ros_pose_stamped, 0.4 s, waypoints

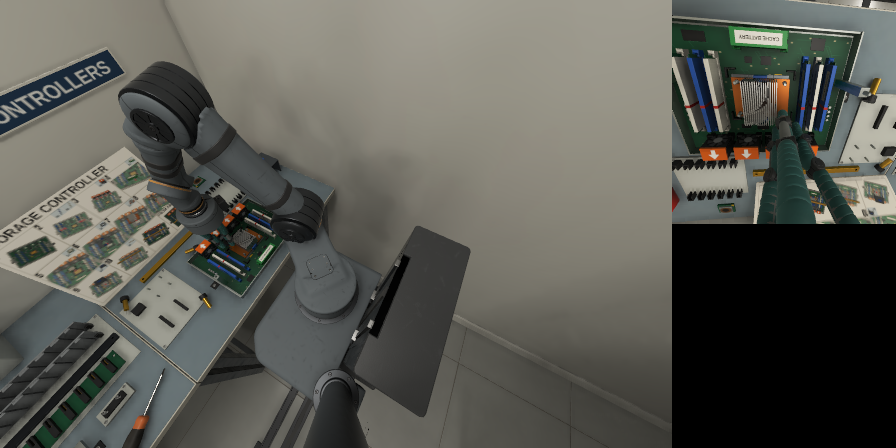R 459 -1 67, 0 0 -100, -71 70 0, 20. Base. Camera -27 111 751, 25 -44 -86, -87 -49 0
pose: {position: {x: 0.4591, y: -0.0007, z: 0.0675}, orientation: {x: 0.388, y: -0.922, z: -0.001, w: 0.000}}
gripper: {position: 0.0195}
base: {forward: 0.0000, left: 0.0000, turn_left: 0.000}

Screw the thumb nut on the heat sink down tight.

pose: {position: {x: 0.4582, y: -0.0012, z: 0.0675}, orientation: {x: 0.416, y: -0.909, z: -0.001, w: 0.000}}
gripper: {position: 0.0113}
base: {forward: 0.0000, left: -0.0001, turn_left: 0.000}
